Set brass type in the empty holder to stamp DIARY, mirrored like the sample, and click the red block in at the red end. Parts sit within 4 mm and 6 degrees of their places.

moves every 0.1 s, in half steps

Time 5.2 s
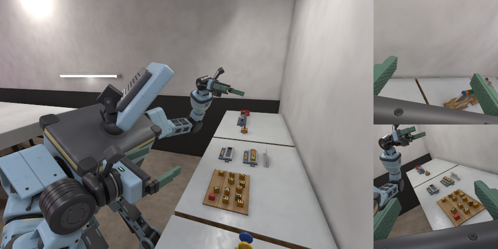C521 R483563351564507576575513435110e415625285 L555540446555509417422470445110e509604521

hold
R500496500 L500496500
R498486500e494482496 L498486500e496486502
R498474502e488466495 L498472502e494472504
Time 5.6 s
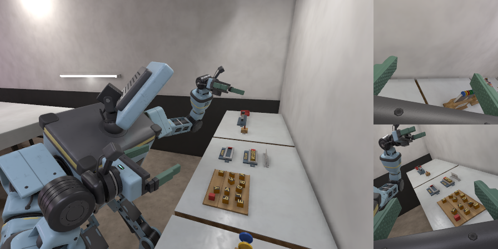C521 R483560351564507576575513435110e415623285 L555537446555509417422470445110e508603522

R498462502e486452495 L498460502e494460504
R498452500500500498500e490446495 L498452500500500498500e493450507
R500442500e496438494 L498444500e491438511
R500444500e498442496 L498446500e491440511
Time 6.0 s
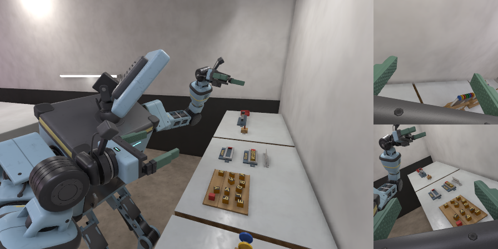C521 R483549351564507576575512436110e413611283 L554526446555508417422471445110e507591523

R498454500e494450498 L498454502e494452504
R498462500e492456501 L500460502e494460502
R500462500e490456503 L500460500498500500500e494460502
R500458500e490454503 L498458500e494458502
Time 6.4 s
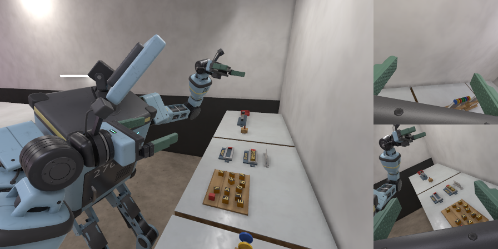C521 R483540351564507576575512436110e411601283 L554517446555507417422470445110e505581525

R500458500498500500500e490452503 L498458500e494456502
R500458500e488452503 L500458500e492456505
R498456500e486450503 L500456502e492452505
R498456500e484452505 L498456502e490452505
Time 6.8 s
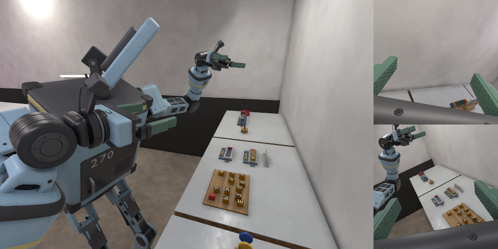C521 R482531351564507576576512435110e409590284 L554507446555507417422470445110e504571525

R500458500500500498500e483450507 L498456500e489452507
R500460500e479452508 L500460500e489452507
R502466498e479454510 L504468498e488456505
R504476498502500502500e475460512 L506476498e488464503
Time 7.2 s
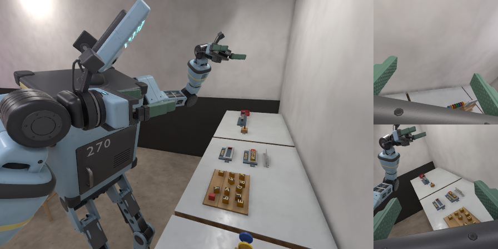C521 R482522351564507576576511436110e405580286 L554499446555507417422470445110e501561527

R506490498502500504500e477474510 L508490495502500502500e490476503
R506502498e486490505 L508504495e494488502
R504506498
L500500500
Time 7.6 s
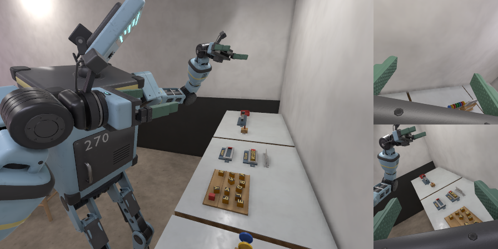C521 R484523351564507577575513436110e402577287 L555500445555509417422470445110e500558527

hold
hold
B498500498
B489499490
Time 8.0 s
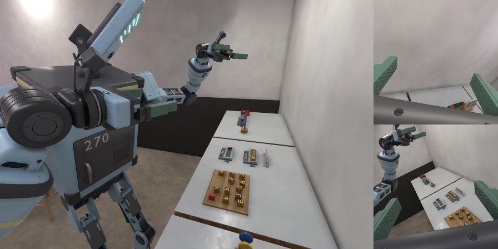C521 R483523351564507576575513435110e401577287 L555499445555509417422470445110e500558527

B475497477
B461496464
B450495454
B444495448
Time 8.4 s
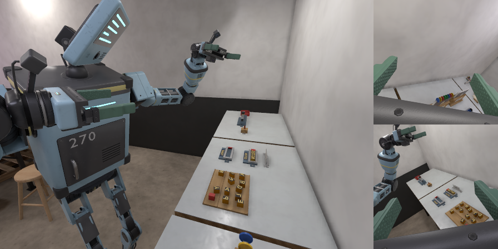C521 R458522350573507568567513427110e375576295 L541499436545509411416470455110e497558524

B443495448
B449496453
B459497462
B473498474
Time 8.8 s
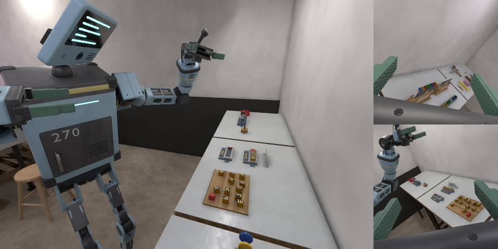C521 R430522355581507558557513419110e339576311 L523499428533508406411470466110e491558521

B488499488
hold
R507502493
hold
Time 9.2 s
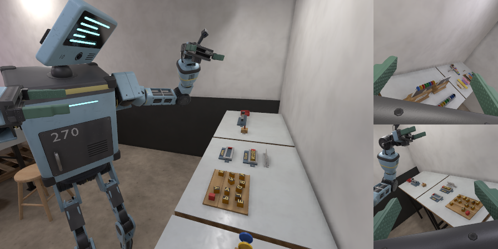C521 R430522354582507557556513418110e334576314 L523500426532509406411470467110e491558520

R496498502500500500500
hold
hold
hold
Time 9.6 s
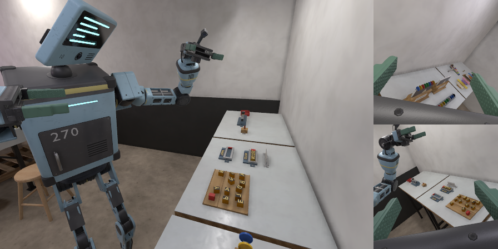C521 R429522354582507557556513418110e334576314 L523499427532509406410470467110e491558520

L504510498502502500500
L504520496506504500500
L507540491510508501500
L513560487514514501500
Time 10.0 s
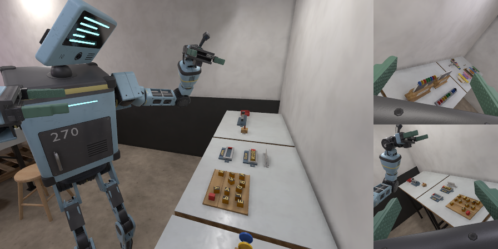C521 R429522354582507557556513418110e334576314 L524506426527514405409472470110e491560520

L521580482520518498500
L522592478522520498500
L522600478524522498500
L522604478526524496500
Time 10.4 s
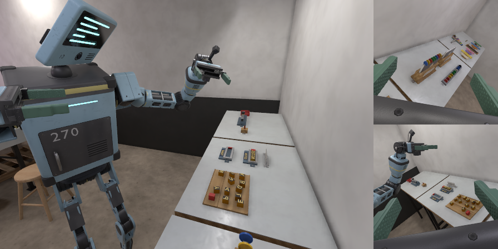C521 R429522354582507557556513418110e334576314 L529526421512530405405477480110e491565517

L524602478526524496500
L524602480526524494500e510510477
L524602480526524494500
L524604480525524492500
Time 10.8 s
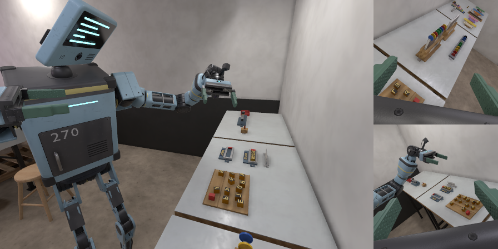C521 R429522354582507557556513418110e334577313 L534548417497547412402483495110e493567512

L524600480523524492500
L524602480523524492500
L527602482523524490500
L527602482523526488460
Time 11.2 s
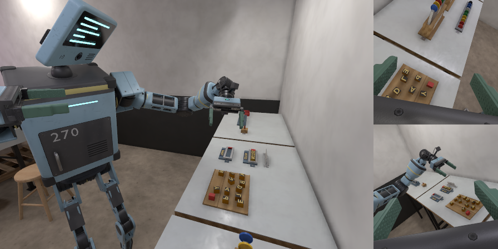C521 R429522354582507557556513418110e334576313 L539571413485562423401490511109e496570503

L525600482523526488460
L525600482523526488460
L527602484523524486463
L527602484521524486500
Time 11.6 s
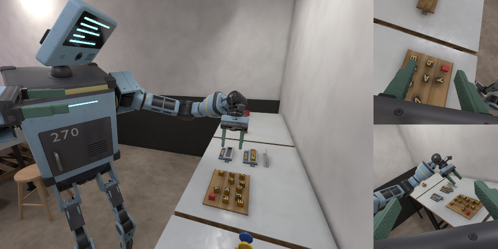C521 R429522354582507557556513418110e334576313 L545593409477575438405495529051e499572490

L527600484521526486500
L527600482519526486500
L525596484517522487500
L523588486517520487500
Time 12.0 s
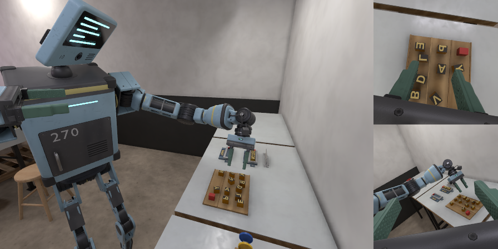C521 R429522354582507557556513418110e334576313 L550614406474585454411498546050e500573475

L519574490513516489500
L515560493509512491500
L510546495505508494500
L506532496504504496500
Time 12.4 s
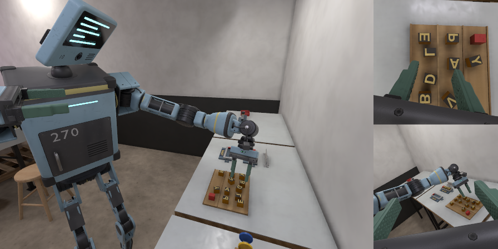C521 R429522354582507557556513418110e334576313 L552626405475589461416500554050e499571464

L504518498502502498500
hold
L500500500
hold
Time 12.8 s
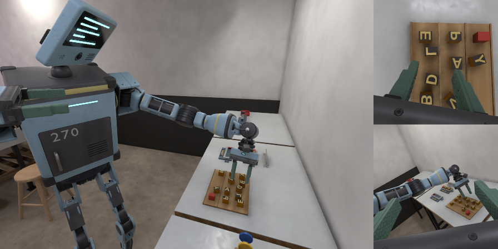C521 R429522354582507557556513418110e334576313 L553628404475589462416500554050e499571462

L500502502500500500486
L505514508500498500500
L507528515
L507534513
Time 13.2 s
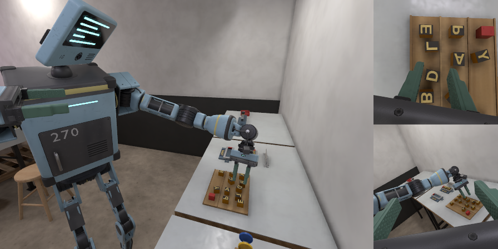C521 R429522354582507557556513418110e334576313 L554632407475589462416500554036e499571462

L505532510
L502526504
L502522502
L502520498e495486466
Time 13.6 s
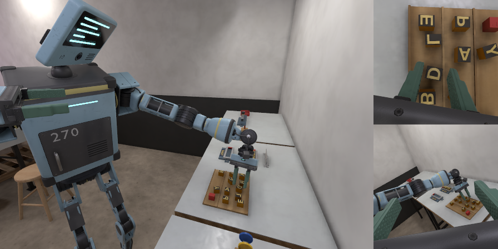C521 R429522354582507557556513418110e334576313 L554637408475589462416500554036e498571457

L500518500e495484464
L498514500e496488476
L498508500e497494490
L500504502
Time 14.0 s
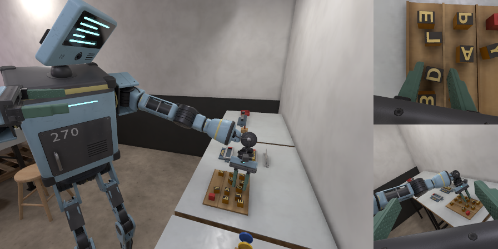C521 R429522354582507557556513418110e334576314 L554640408476589462416500554036e497568452

hold
hold
L500500500500500500479
hold
hold
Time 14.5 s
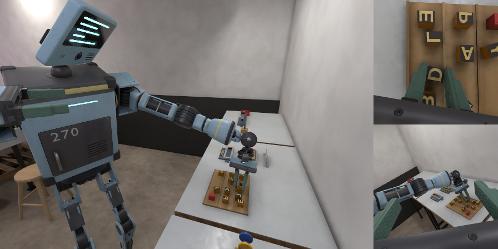C521 R429522354582507557556513418110e334576314 L554640408476589462416500554025e497568452

hold
hold
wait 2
L502486500e504512522
L502472500e505518540
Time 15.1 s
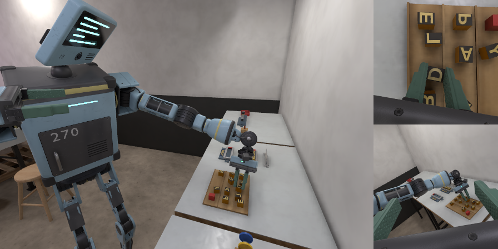C521 R429522354582507557556513418110e334576314 L554638407476589462416500554024e498569454

L502460502
L500456502500498500500
L501456508500484500500
L501462518498470500500
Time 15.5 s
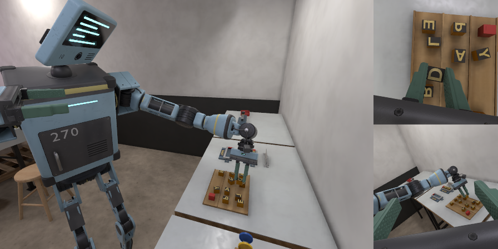C521 R429522354582507557556513418110e334576314 L555629409479590461412500547024e499573465

L505472534498452502500
L507478542498440502500
L508484546498432500500
L508490550498428500500
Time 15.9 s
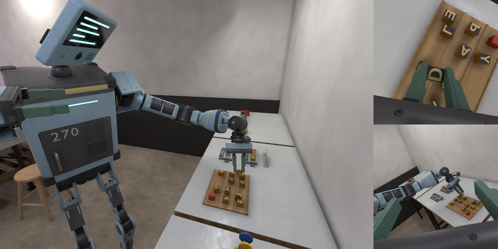C521 R429522354582507557556513418110e334576314 L556625418499589455400501503024e497578487

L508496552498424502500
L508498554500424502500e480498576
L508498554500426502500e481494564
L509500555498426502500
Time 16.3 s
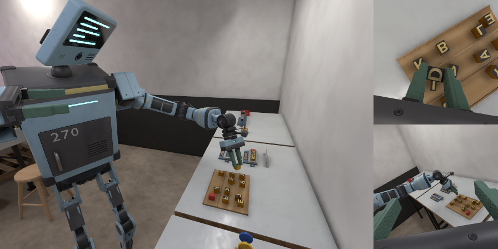C521 R429522354582507557556513418110e334576314 L558624430523589461414500449024e492578505

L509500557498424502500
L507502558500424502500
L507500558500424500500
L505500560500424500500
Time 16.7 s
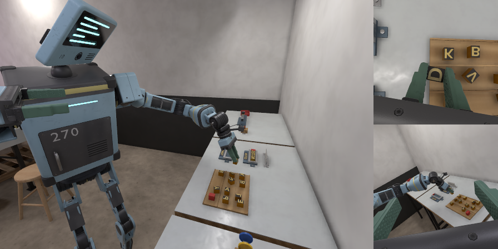C521 R429522354582507557556513418110e334576314 L560625442541589479454500411024e490575513

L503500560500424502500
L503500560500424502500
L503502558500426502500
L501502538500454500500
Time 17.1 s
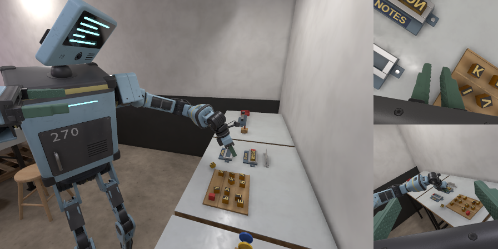C521 R429522354582507557556513418110e334576314 L560624455545589503506500400015e489575514

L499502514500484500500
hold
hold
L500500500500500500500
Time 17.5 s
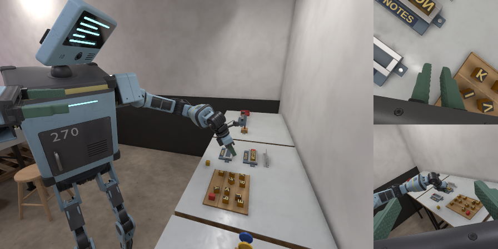C521 R429522354582507557556513418110e334576314 L560625455545589504508500400015e489575515

hold
hold
L498500500500508502518
L494500498500516504500
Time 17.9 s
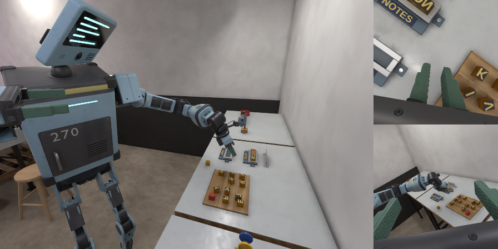C521 R429522354582507557556513418110e334576314 L560625455544590502505500400025e489575515

L488502499501530508500
L482502501501546512500
L476504502503560516500
L470504502505570518500
